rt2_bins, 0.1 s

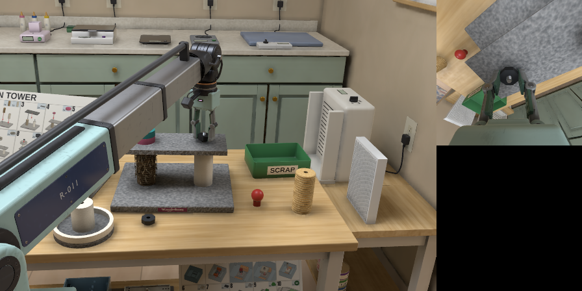R 790 -378 902, 0 0 -100, 53 85 0, 34. Base. Camera -460 -279 1405, 91 -10 -39, -10 -99 3

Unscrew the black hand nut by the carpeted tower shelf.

0 128 128 128 128 128 169 190 128 128 128
